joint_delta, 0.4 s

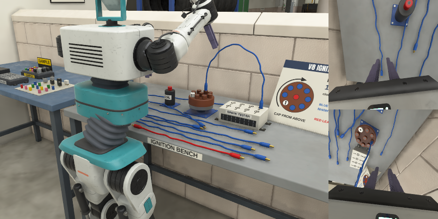R joints 116 4 -102 45 90 -104 -73, 620 -157 322, 22 -36 -91, 94 33 10, 35. L joints 90 34 -84 76 85 -96 -35, 565 227 132, 4 4 -100, -97 -24 -5, 25. Torso joints 392. Base. Camera -728 -795 521, 77 54 -34, 57 -82 -1

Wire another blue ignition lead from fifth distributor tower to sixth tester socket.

R391547459567432589481500 L497421395429386437444500 B500500500
